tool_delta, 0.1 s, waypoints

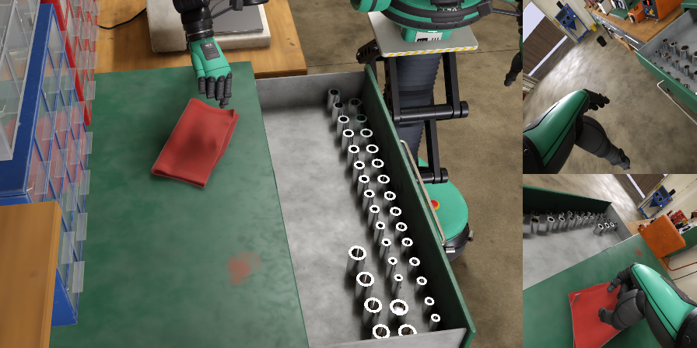R -99 959 1140, -7 100 -3, 49 1 -87, 19, tips 15 23 124, 15 71 125, 6 43 74, -10 40 66, -21 39 59. L 534 881 1041, 0 100 0, -13 0 99, 96, tips 15 12 123, 21 -106 124, 4 -106 125, -13 -107 122, -28 -104 102. Camera 1181, 0 73 68, 100 0 0

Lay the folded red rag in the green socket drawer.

R494502487501503544504t500497500i499503500m500500500r500500500l500500500 L499500500
